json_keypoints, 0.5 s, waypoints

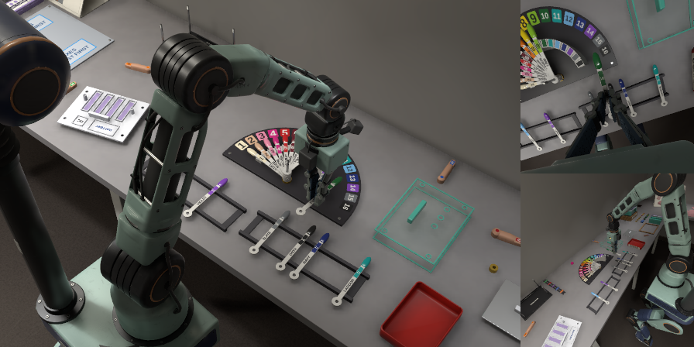R 460 -31 122, -1 0 -100, -1 -100 0, 9. Base. Camera -277 -563 1238, 47 45 -76, 69 -72 0
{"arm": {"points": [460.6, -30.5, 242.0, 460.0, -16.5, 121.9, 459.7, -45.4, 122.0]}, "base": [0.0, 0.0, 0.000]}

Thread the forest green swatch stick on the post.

{"arm": {"points": [541.7, 63.8, 238.1, 543.3, 74.3, 118.2, 540.2, 54.5, 118.1]}, "base": [0.0, 0.1, 0.000]}
